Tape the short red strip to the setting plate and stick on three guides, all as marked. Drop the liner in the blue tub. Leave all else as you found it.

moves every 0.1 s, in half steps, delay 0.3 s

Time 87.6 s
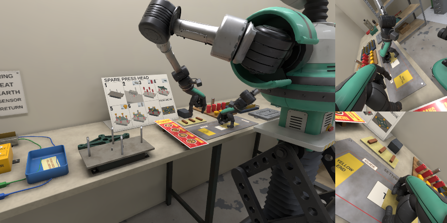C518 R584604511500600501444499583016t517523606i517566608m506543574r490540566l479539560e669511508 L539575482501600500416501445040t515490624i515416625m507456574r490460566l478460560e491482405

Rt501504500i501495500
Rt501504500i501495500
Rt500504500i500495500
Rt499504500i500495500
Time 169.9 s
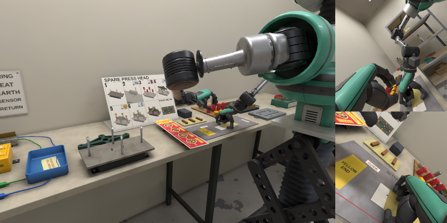C518 R582604510498600503442496581029t517516608i516577607m506544575r490540566l478539560e662513524 L559569493558570541442571459020t515471624i524436625m506436625r490460566l479461559e507515394

R491494511
R491492511
hold
Rt498504495
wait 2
R493490512
hold
R491490514
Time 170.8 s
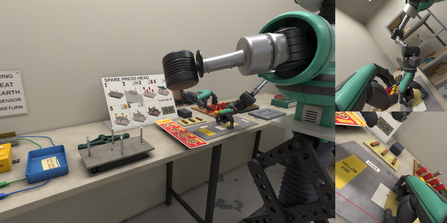C518 R582604510498600503442496581028t516517607i516577607m506544575r490540566l478539560e662513524 L559569493558570541442571459020t515471624i524436625m506436625r490460566l479461559e507515394

Rt500497500
Rt501494502
hold
Rt501496501
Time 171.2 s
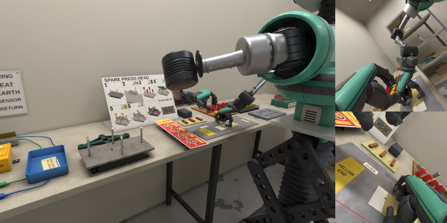C518 R581603512497600504442496581023t515522604i516577607m506543575r490540566l478539560e662512524 L559569494558570541443571459020t515471624i524436625m506436625r490460566l479461559e507515394

hold
Rt500499500 Li500499500
Lt500504501i500493502m500503498
Lt500517502i498484503m499515486
Lt500527502i495472502m499521468
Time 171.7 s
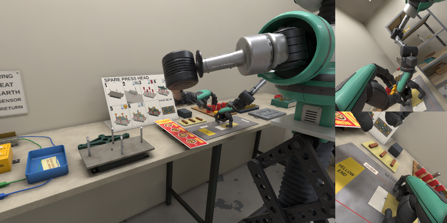C518 R581603512497600504442496581028t516517607i516577607m506543575r490540566l478539560e662512524 L559569494558570541442571459020t515471624i524436625m506436625r490460566l479461559e507515394

Lt500535498i493469498m500515460
Lt500527497m501506465
Lt500516496i495486496m501500481
Lm500501492
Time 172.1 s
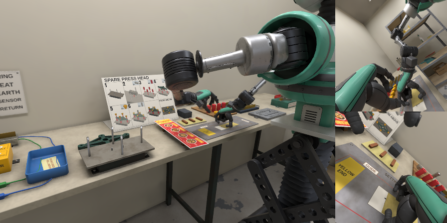C518 R581603511497600504442495581029t516517607i516577607m506543575r490540566l478539560e662512524 L559569494558570541442571459042t515491627i521414629m505454603r490460566l479461559e507515394

Lm500500497
hold
R500494500 L503502503499500502500t500494501i500503501
R501472498 L518512513493500512500t500488501i500508501
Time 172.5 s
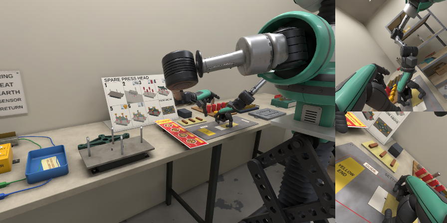C518 R581603512497600504442496581029t516517607i516577607m506543575r490540566l478539560e662512524 L559569494558570541442571459071t515511623i515395624m506457575r490460566l479461559e507515394

R506448502 L536522522483500523500t500485500i500512501
R530440514500504500500e539460509 L545526530480500530500t500487495i500512499
R559446529498508499500e564458507 L547528531479500532500t500488488i500512491
R583454538497512497500e590462502 L547530531479500532500t501488484i501513484
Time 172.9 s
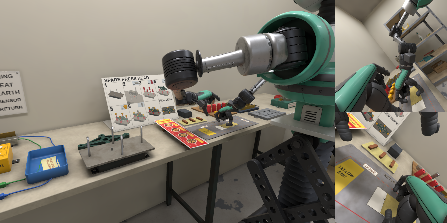C518 R581598511497600504442495581029t516517607i516577607m506543575r490540566l478539560e664510524 L562572496553577537437564456056t515501624i515403625m506456575r490460566l479461559e507513398

R592458543496512499500e603466493 L547530531479500532500t501490487i501512484
R597462543496512499500e614470483 L547530531479498532500i501510490
R599462544497512497500 L547530531480498533500t500496497i500504497
R596460544498514499500e624494458 L547532531480500533500t500496499i500504499
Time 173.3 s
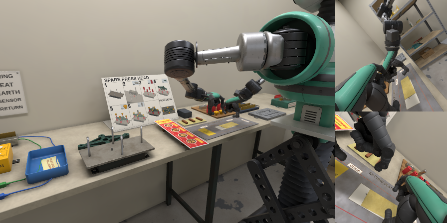C518 R595588518498600503448497585029t516517607i516577607m506543575r490540566l478539560e681502525 L571579501535591524426542448032t516485609i516421611m506456575r490460566l479461559e508505412

R598460546498514499500 L545532530480500530500m500500499
R600462545497514497500 L541534526482500527500t501494499i501506498m500500497r500500498l500500498
R593464542497512497500 L533538523485500524500t500499500i500501500m500501500r500500501l500500501
R558476528 L521542515t500497499i500504499m500500499r500500499l500500499
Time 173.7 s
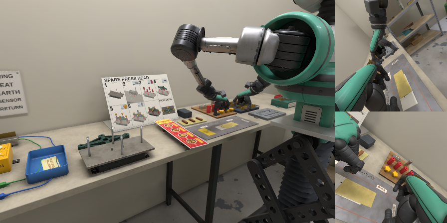C518 R615580527499600501456498590029t516517607i516577607m506543575r490540566l478539560e705500517 L579586507515598510419518444024t516480606i516427607m506456574r490460566l479461559e519491434

R522490511 L514544509498500506500t500502500i500498501m500500502r500500501l500500501
L507548504t501501501
L505544504m500500501
L503530503
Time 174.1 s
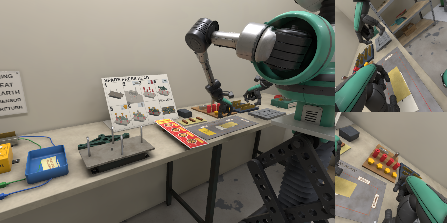C518 R628576533499600500460500592029t516517607i516577607m506543575r490540566l478539560e719500508 L584593510504600503418505443019t516477606i517430607m506457573r490460565l479461559e529488445

hold
hold
hold
hold
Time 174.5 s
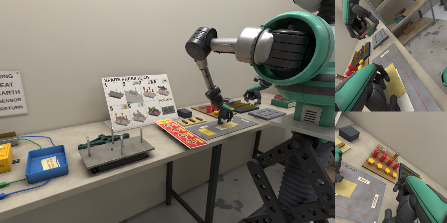C518 R627575533500600500460500592029t516517607i516577607m506543575r490540566l478539560e719500507 L584601511504600503418505443022t517479607i517428607m506456574r490460566l479461559e531495447

hold
hold
L498498499
hold
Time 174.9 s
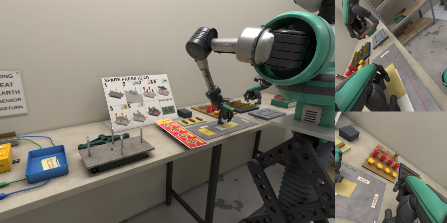C518 R627575533500600500460500592029t516517607i516577607m506543575r490540566l478539560e719500507 L584601511504600503418505443022t517479607i517428607m506456574r490460566l479461559e531495447

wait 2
L496514499500498497500
L491526498
L491528498501498498500
L497518500
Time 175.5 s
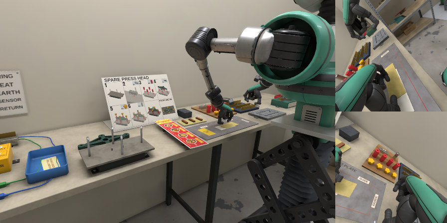C518 R627575533500600500460500592029t516517607i516577607m506543575r490540566l478539560e719500507 L584601511504600503418505443022t517479607i517428607m506456574r490460566l479461559e530495447

L500512500
L501508498
hold
hold
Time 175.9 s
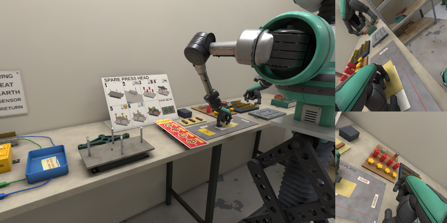C518 R627575533500600500460500592029t516517607i516577607m506543575r490540566l478539560e719500507 L583605511505600503419506442022t517479607i517428607m506456574r490460566l479461559e529499446

L502502501t500500499
L504502501
L507502504t499500500
L507500504
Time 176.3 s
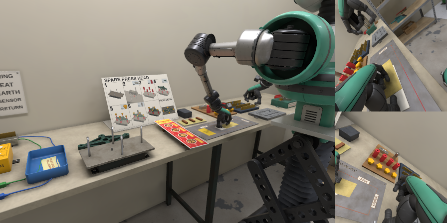C518 R627575533500600500460500592029t516517607i516577607m506543575r490540566l478539560e719500507 L583606511505600504419506442022t517479606i517428607m506456574r490460566l479461559e529500446

L506500505
hold
L503502503
hold
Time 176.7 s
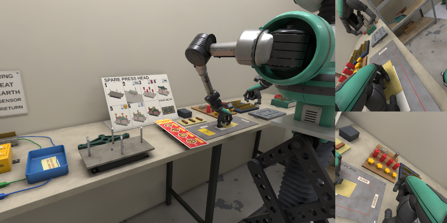C518 R628575533500600500460500592029t516517607i516577607m506543575r490540566l478539560e719500507 L584606511504600503419506442022t516479606i517428607m506456574r490460566l479461559e530500447

hold
L503502503
L505502504
Lt500499500
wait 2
L507502504t500498500
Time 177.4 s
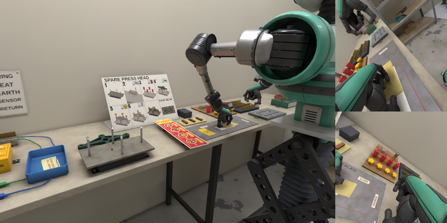C518 R627575533500600500460500592029t516517607i516577607m506543575r490540566l478539560e719500507 L584606512504600504419506442023t516480607i517428607m506456574r490460566l479461559e531500447

L509502505
hold
Lt500496499
L507504504
hold
Lt500495498
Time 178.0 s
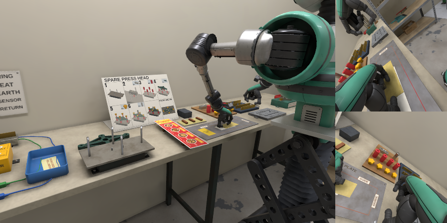C518 R627575533500600500460500592029t516517607i516577607m506543575r490540566l478539560e719500507 L585606512504600504419505442024t517481607i517428607m506456574r490460566l479461559e531500448

hold
L509504505t500494498
hold
Lt500493498
hold
Lt500492498
hold
L510502506t501491498
hold
L512498507500500497500t501490498
L512492507
L512486507
L510486506
hold
Lt500489496
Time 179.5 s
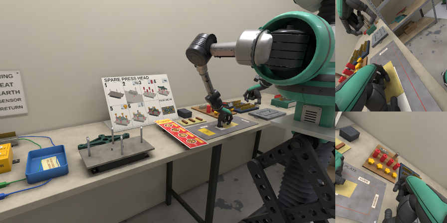C518 R627575533500600500460500592029t516517607i516577607m506543575r490540566l478539560e719500507 L585606512505600503419506442025t517481607i517428607m506456574r490460566l479461559e531500448

hold
hold
L509494505501500498500
L509492505504500495500
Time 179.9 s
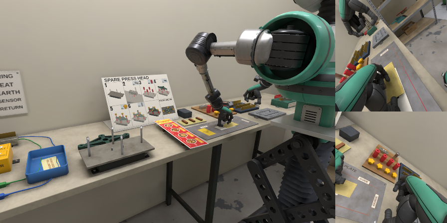C518 R627575533500600500460500592029t516517607i516577607m506543575r490540566l478539560e719500507 L585604512505600504419506442025t516482608i517428607m506456574r490460566l479461559e531499448

L509490505505500491500
L509492505507500488500
L506496502507500488500t501495500
L503492503509500486500t501499500
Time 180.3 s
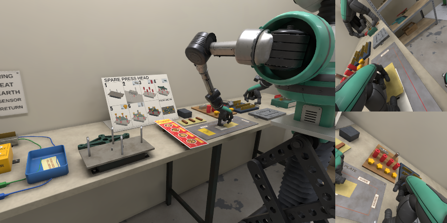C518 R627575533500600500460500592029t516517607i516577607m506543575r490540566l478539560e719500507 L585603512506600505419508442023t516480606i517428607m506456574r490460566l479461559e530499447

L504490501510500485500t501503501
L503494503510500485500t500507501
L502498501508500491500
R500500500 Lt499505501
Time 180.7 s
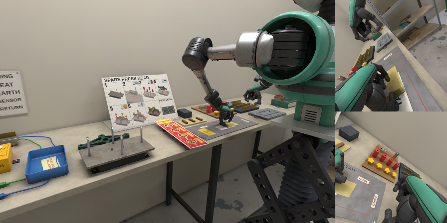C518 R628576533500600500461500592029t516517607i516577607m506543575r490540566l478539560e719500507 L587602514514599510420517443014t517471605i517428607m506456574r490460566l479461559e526505443

hold
hold
hold
L502504501495500506500
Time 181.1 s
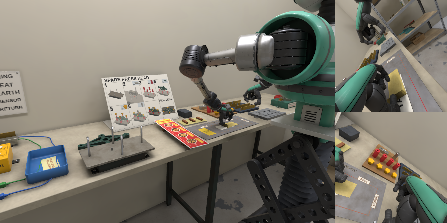C518 R627575533500600500460500592029t516517607i516577607m506543575r490540566l478539560e719500507 L588601514521597515421526444021t517478606i517428607m506456574r490460566l479461559e523511438

L503510503488500514500
L503512503486500520500
L502512501487500518500
L502510501490500515500
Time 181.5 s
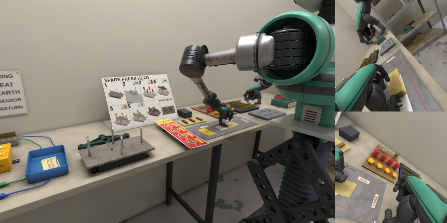C518 R627575533500600500460500592029t516517607i516577607m506543575r490540566l478539560e719500507 L588602514518597513421523443022t516479606i517428607m506456574r490460566l479461559e525508441

L500508500491500514500
hold
L500502500
hold
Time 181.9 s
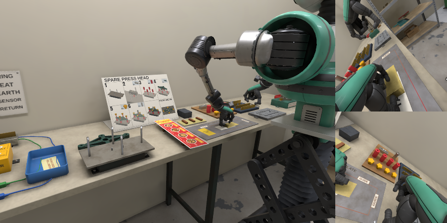C518 R628576533500600500460500592029t516517607i516577607m506543575r490540566l478539560e719500507 L588604514508600505419510442022t516479606i517428607m506456574r490460566l479461559e531502447

hold
hold
L497498497t501494500i500505500
L495500496t501489500i501510500
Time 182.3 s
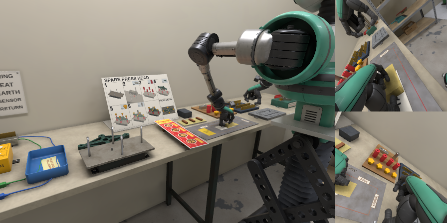C518 R627576533500600500460500592029t516517607i516577607m506543575r490540566l478539560e719500507 L588605514505600503419505442022t516479606i517428607m506456574r490460566l479461559e534499450

L495500496t500496499i500504499m500500499
L495500496t501491496i502509496m500500497r500500497l500500498
L495500496t502486494i503513493m500500497l501500497
L494500495t502484494i503514493m500500497
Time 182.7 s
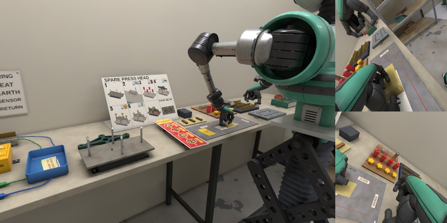C518 R627575533500600500460500592029t516517607i516577607m506543575r490540566l478539560e719500507 L587605514505600503419505442016t517475606i517432607m506456574r490460566l479461559e533499449

L494500495t500505503i499498504m500500503r500500502l500500502
Lt499509505i498494506m500500503
L497500497t499508504i498492505m500500502l500500502
Lt500502502i499497502m500500501l500500501
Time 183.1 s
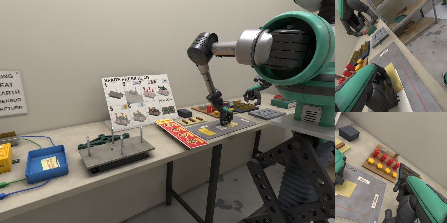C518 R627575533500600500460500592029t516517607i516577607m506543575r490540566l478539560e719500507 L586605513505600503419506442000t518460601i520445601m506456571r490460563l479461557e532499449

hold
hold
hold
L498498499t500495500i501505500
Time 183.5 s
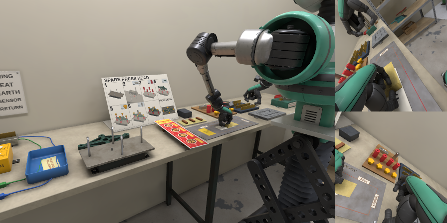C518 R627575533500600500460500592029t516517607i516577607m506543575r490540566l478539560e719500507 L585605512505600503419506442006t518468606i518438607m506456574r490460566l479461559e532499448

L497498497
L495500496i501506500
L494500495i500506500
L494500495t500503499i500501499
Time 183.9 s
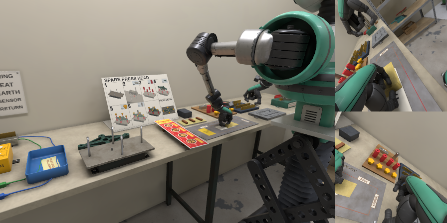C518 R627575533500600500460500592029t516517607i516577607m506543575r490540566l478539560e719500507 L585605512505600503419506442003t518466607i518440608m506457574r490460566l478461560e531499448

L495500496t501497497i501506496m500500498r500500499l501500499
Lm500500497r500500498l501500498
L498500499t501494497i501506497m500500497r500500497l501500497
Lt501494497i501505498m500500497r500500497
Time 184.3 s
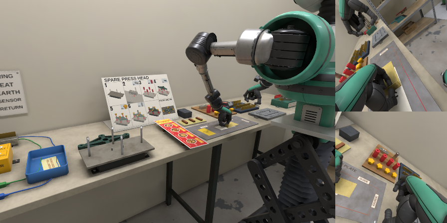C518 R627575533500600500460500592029t516517607i516577607m506543575r490540566l478539560e719500507 L584605511505600503419506442000t518463606i519445608m506457574r490460566l478461560e531499447

L500498500t500494497i501505498m500500497l500500498
Lt500493497i501506498m500500497r500499498l500499498
Lt501492496i501507497
Lt501490495i501507496m500499498r499499498l500499498
